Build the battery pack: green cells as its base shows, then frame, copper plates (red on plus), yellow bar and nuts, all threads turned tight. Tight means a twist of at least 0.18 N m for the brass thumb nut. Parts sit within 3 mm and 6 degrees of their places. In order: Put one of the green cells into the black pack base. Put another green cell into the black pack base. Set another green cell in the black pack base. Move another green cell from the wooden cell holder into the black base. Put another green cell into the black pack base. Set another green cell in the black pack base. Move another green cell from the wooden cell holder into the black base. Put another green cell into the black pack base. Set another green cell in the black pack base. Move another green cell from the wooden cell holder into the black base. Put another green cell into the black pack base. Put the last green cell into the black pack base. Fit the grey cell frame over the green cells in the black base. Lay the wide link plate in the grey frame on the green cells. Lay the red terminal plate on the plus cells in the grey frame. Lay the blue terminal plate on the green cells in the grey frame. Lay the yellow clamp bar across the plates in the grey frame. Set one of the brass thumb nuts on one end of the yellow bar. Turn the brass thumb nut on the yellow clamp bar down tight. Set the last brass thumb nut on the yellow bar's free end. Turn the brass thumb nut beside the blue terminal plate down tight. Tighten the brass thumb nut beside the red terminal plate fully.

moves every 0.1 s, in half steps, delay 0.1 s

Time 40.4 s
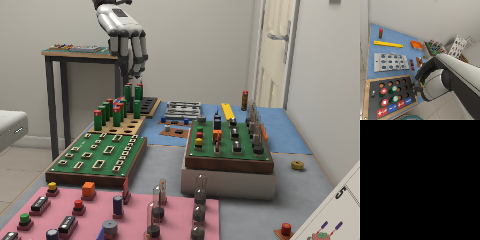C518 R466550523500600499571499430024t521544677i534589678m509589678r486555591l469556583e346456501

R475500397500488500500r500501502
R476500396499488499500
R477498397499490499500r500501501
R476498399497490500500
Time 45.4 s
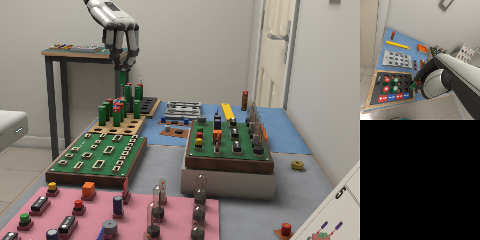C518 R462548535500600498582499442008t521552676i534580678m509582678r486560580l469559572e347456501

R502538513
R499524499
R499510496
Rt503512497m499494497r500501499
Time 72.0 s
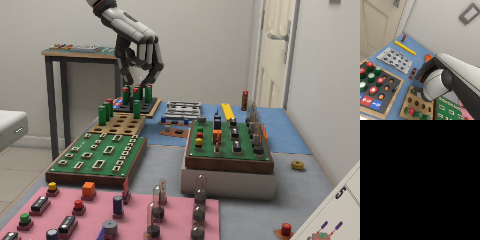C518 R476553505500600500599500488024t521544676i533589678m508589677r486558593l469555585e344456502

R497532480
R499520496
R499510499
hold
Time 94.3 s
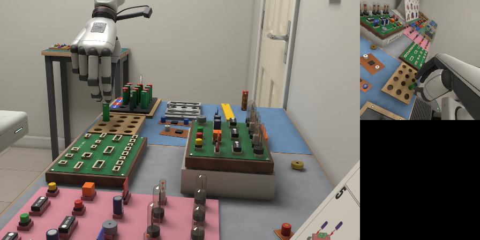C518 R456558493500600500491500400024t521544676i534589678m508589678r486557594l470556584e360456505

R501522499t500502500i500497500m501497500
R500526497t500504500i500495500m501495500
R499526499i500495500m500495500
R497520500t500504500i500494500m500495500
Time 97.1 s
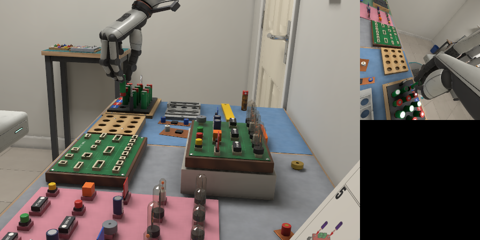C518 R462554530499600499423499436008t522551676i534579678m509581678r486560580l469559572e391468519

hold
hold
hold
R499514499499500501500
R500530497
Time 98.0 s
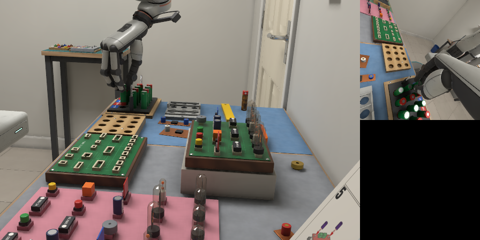C518 R463562530499600499423498436008t522551676i534579678m509581678r486560580l469559572e393470519

R497512500
hold
hold
hold
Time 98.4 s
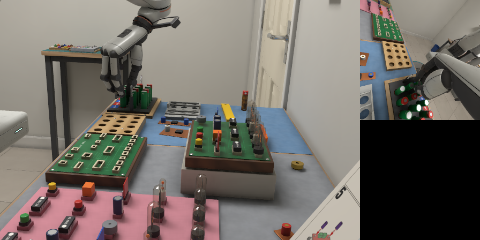C518 R462565531499600499423498436008t522551676i534579678m509581678r486560580l469559572e394470520

R497500497t500509497i499496498m500495498
R497504497t500503499i500499499m500498499
Rt500499500i500501500m500501500
Rt500499500i500501500m500501500
R499496499t500498500i500502500m500502500
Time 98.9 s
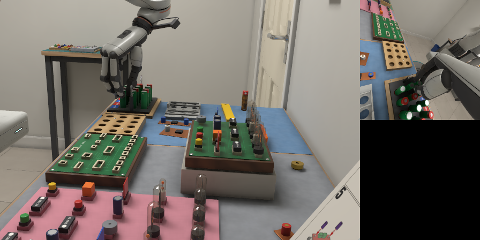C518 R462566530499600499423499436010t522550676i534580678m509581678r486560580l469559572e394470520

R499494499t500498500i500503500m500503500
R499488499t500496500i500504500m500505500
R499482499t500498500m500503500r500499501l500499501
R499474499t500496500i500506500m500505500r500500505l500498505
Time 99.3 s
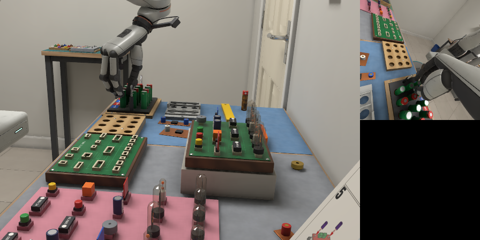C518 R462565530499600499423499436016t522547676i534583678m509585678r486560580l469559572e393470520

R497470497t500499500i499504500m500502500r500498505
R497472497t500496500i499506500m500505500r500498510l501498508
R499480499r500498507l501500505
R499488499i500503500r500499506l500500504
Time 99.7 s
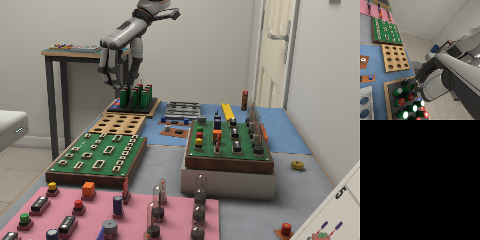C518 R462559530499600499423499436024t521544676i533589678m509589678r486558586l469557578e392469519

Rr500500503l500500502
Rr500500503l500500502
Rl501500502
Rl501499501
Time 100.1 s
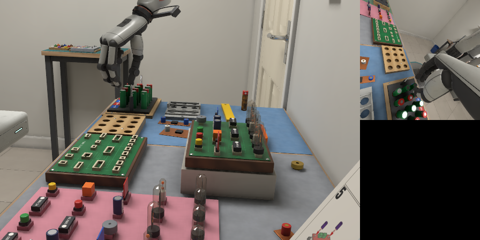C518 R462557530499600499423499436029t521541676i533592678m509592678r486557593l469556583e392469519

R499494499l501499501
R499490499
hold
hold
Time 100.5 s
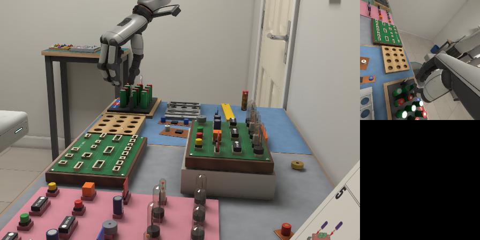C518 R463556530499600499423499436029t521541676i533592678m509592678r486557594l470556584e392469519

hold
hold
R497498497
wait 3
Rt506502500i501506501m500501500
Rt538518496i503531502m500517505r500499507l500500502
Rt565545479i504574488m500564504r498510545l500499519
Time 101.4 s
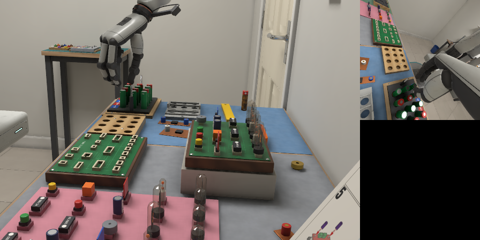C518 R462556530499600499423499436031t526543677i534596679m509593678r486557594l470556584e392469519

Rt563568456i503587471m498593489r492567575l489530557
Rt528579440i501572460m497595465r491631546l475591552
Rt488564449i500535474m497555469r492627499l469613512
Rt486532473i500515486m498523482l483579482
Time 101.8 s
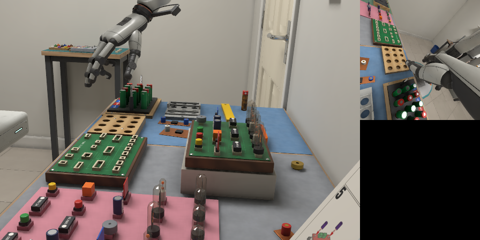C518 R462556530499600499423499436055t601612633i538688653m508690669r480627673l459590645e392469519

Rt493507495i498500501m499503497l497527484
Rt502487510i490469526m499468520r500491506l501502498
Rt491469519i486423542m499401523r503434525l503474515
Rt475451516i490387531m502363475r507376496l516416513
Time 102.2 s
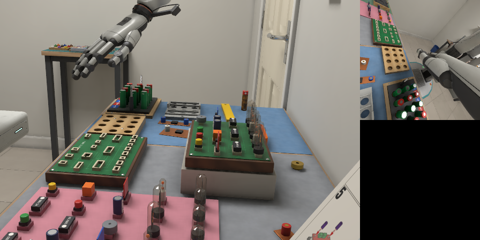C518 R462556530499600499423499436028t584636615i531682659m505690667r476689653l442666630e392469519

Rt457441500i497408510m504395437r509382442l524394470
Rt458450490i500451497m504456440r507435431l519424445
Rt474472491m501492474r503485459l512475453
Rt488488494i500495499m500498491r501498489l504498482
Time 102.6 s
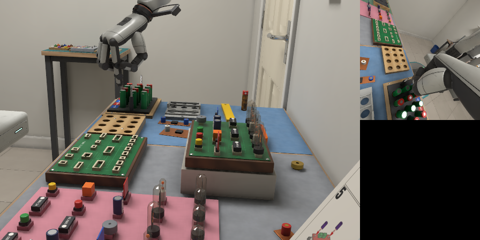C518 R462556530499600499423499436000t539569620i523577680m509562613r486557605l466555599e392469519

Rt496497497i501495499m500500494r500500492l502500492
R504492499500486500500t497497497i500496499r500501493l500501494
R518480498500464500500i501495498
R534478500499446499500
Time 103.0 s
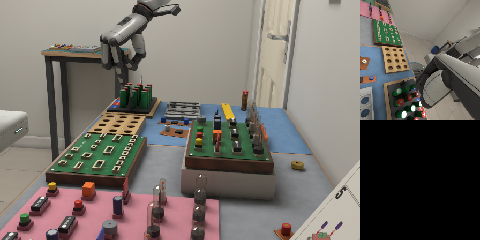C518 R464556530499600499428498430000t530563615i524571678m509562606r486557594l468555586e391469520

R545486499499434499500
R552496501499428499500i500498500
R555498498499428499500i500497499
R557498499500428500500i500498500
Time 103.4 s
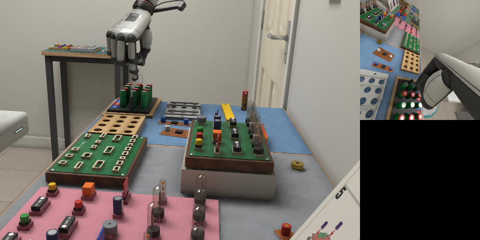C518 R472553530499600499463498407000t530562614i525568677m509562606r486557594l468555585e389468521

R555496501501428499500i500502501
R554498499501426496500i500502501
R554498499501426496500
R554498499501428496500
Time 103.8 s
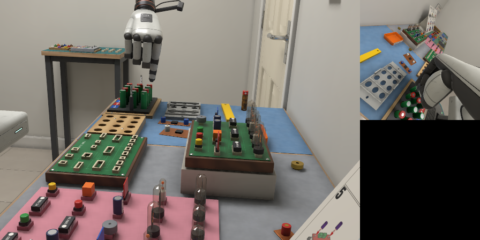C518 R485554531498600498517498401000t530562614i525568677m509562606r486557594l468555585e384465519

R554498499501428496500
R554502499503428497500
R552510498503428497500
R547522498504428496500
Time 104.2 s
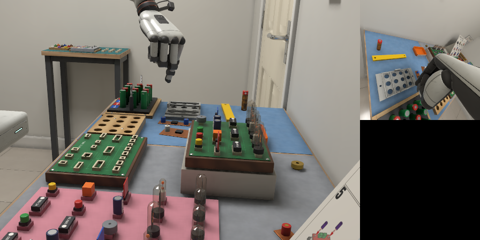C518 R497554531498600498566500425000t530562614i525568677m509562606r486557594l468555585e380463515

R541530498504428496500
R531538497504432496500
R520546497504438496500
R511546497504454496500
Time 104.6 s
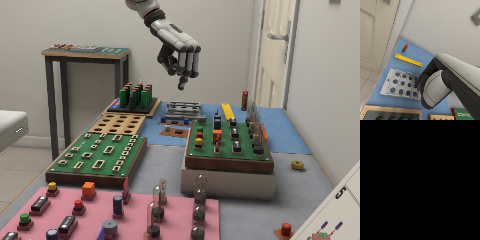C518 R506561531498600498595501470000t530562614i525568677m509562606r486557594l468555585e380462511

R507544496504476496500
R501536496
R497520497
R497508497
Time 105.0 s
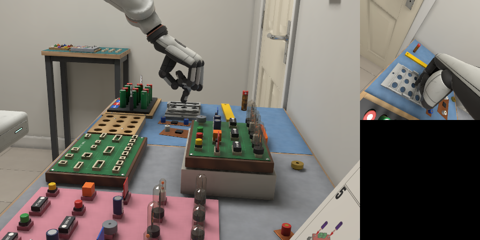C518 R508571531500600499600500492000t530562614i525568677m509562606r486557594l468555585e383463509

hold
hold
hold
R499510499
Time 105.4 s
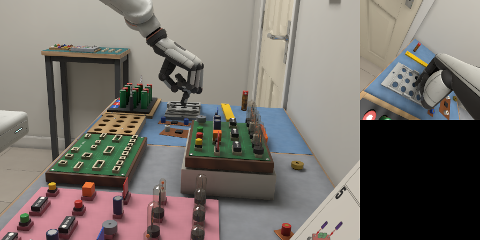C518 R508572531500600500600500491000t530562614i525568677m509562606r486557594l468555585e383463509

R497522500
R497524500
R499518499
R499514499
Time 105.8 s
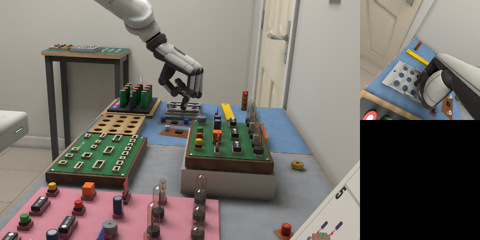C518 R508576531500600500600500491000t530562614i525568677m509562606r486557594l468555585e385464510

R500510497
R508504497
R517502497
R520502497i499503501
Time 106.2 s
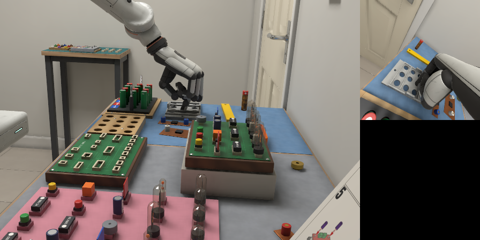C518 R510578530500600500600500491000t530562614i525565676m509562606r486557594l468555585e387465510

R520500497i499505502
R511494497i498506502
R504484499
R499474499i499504501
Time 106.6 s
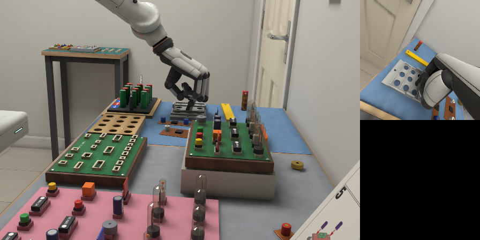C518 R513578530500600500600500491000t530562614i525567676m509562606r486557594l468555585e389466510

R499468499i500501500
R499478499i500499500
hold
R497498500i500501500
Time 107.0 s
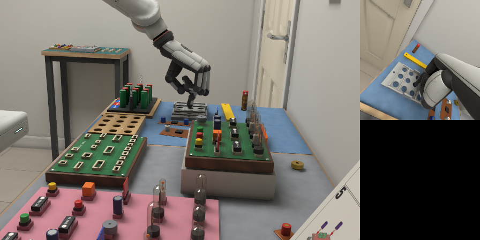C518 R513573530500600500600500491000t530562614i525567676m509562606r486557594l468555585e387465509

hold
hold
R499498499i500499500
R499492499i500500501
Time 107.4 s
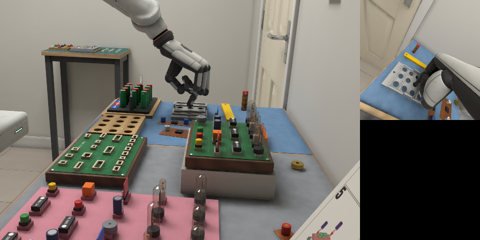C518 R513573530500600500600500491000t530562614i525568677m509562606r486557594l468555585e387465510

R499478499
R499470499
R499468499
R497478497
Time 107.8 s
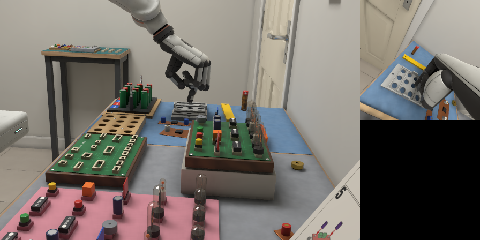C518 R513569530500600500600500491000t530562614i525567676m509562606r486557594l468555585e386464509

R499488499
hold
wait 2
Rt500501503i499506502m500500501
Rt499498525i499517505m499501516
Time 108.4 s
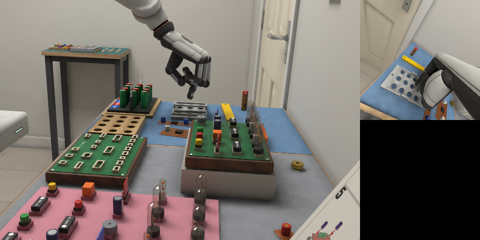C518 R513567530500600500600500491000t530562614i525566676m509562606r486557594l468555585e385464509

Rt496474554i501552506m498513544l501500500
Rt493441556i503566501m499553564
Rt494429533i508553498m500582551l502500500
Rt497453508i508527496m502559525
